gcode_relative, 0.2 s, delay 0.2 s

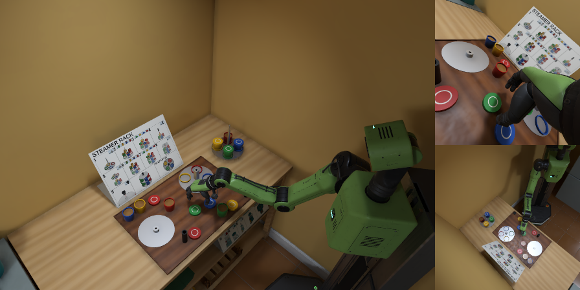R 617 -244 87, 0 0 -100, 96 -26 0, 68, tips 15 6 124, 24 88 125, 6 88 125, -10 40 66. Base. Camera 475 610 1259, 6 -72 -69, -99 -12 4

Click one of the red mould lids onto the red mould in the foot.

G91 G1 X-2.1 Y43.8 Z-3.5 A-0.1 B0.0 C7.3 S69.1
